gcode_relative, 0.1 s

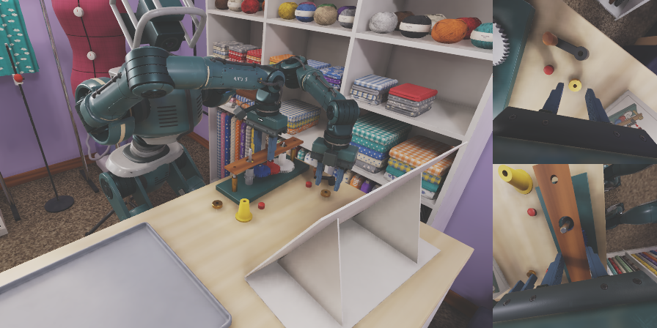R 410 46 99, 1 0 -100, -99 13 -1, 41. L 588 108 43, 0 -1 -100, 99 15 0, 42. Base. Camera 843 -606 520, -52 69 -51, 78 62 4

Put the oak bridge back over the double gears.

T1 G91 G1 X0.0 Y0.1 Z-4.2 A0.0 B0.0 C0.0 S31.1
